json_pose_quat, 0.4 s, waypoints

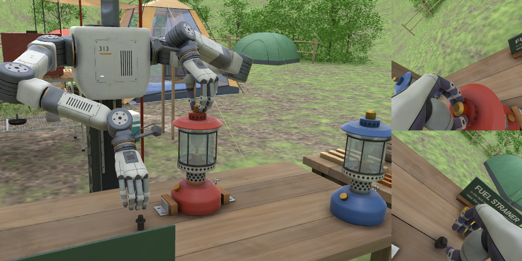R 661 -79 81, 7 0 -100, 100 0 7, 33, tips 15 23 124, 21 70 125, 4 71 125, -13 71 121, -28 72 110. L 590 126 312, 0 1 -100, -96 -29 0, 22, tips 15 -25 124, 24 -61 125, 6 -61 126, -10 -40 66, -21 -39 60. Base. Camera 1548 -340 524, -87 42 -26, 43 90 2
{"right": {"position": [0.661, -0.079, 0.081], "rotation": [0.024, 0.707, 0.707, 0.027], "gripper": 0.033, "thumb": [0.015, 0.023, 0.124], "index": [0.021, 0.070, 0.125], "middle": [0.004, 0.071, 0.125], "ring": [-0.013, 0.071, 0.121], "little": [-0.028, 0.072, 0.110]}, "left": {"position": [0.590, 0.126, 0.312], "rotation": [0.001, -0.804, 0.594, 0.003], "gripper": 0.022, "thumb": [0.015, -0.025, 0.124], "index": [0.024, -0.061, 0.125], "middle": [0.006, -0.061, 0.126], "ring": [-0.010, -0.040, 0.066], "little": [-0.021, -0.039, 0.060]}, "base": [0.000, 0.000, 0.000]}

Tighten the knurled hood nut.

{"right": {"position": [0.661, -0.079, 0.082], "little": [-0.028, 0.073, 0.109]}, "left": {"position": [0.590, 0.125, 0.312], "gripper": 0.002, "thumb": [0.017, -0.047, 0.118], "index": [0.022, -0.052, 0.122], "middle": [0.005, -0.051, 0.121], "ring": [-0.010, -0.040, 0.063], "little": [-0.021, -0.039, 0.057]}}
